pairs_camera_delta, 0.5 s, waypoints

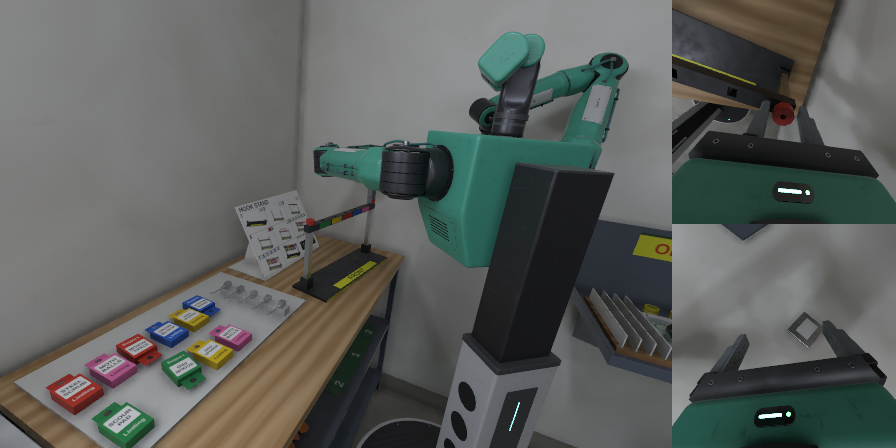R 607 -263 1140, 64 46 62, -73 62 29, 110. L 163 -113 1453, -7 95 32, 39 -26 88, 41. Base. Camera 608, 9 -95 -31

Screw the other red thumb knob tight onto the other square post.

R: position x=+0 y=+0 z=+0 rotation rx=-0.1 ry=-0.4 rz=+0.0 | L: position x=+0 y=+0 z=+0 rotation rx=+4.7 ry=-57.0 rz=-19.1 | base forward=+0 left=+0 turn_left=+0.0
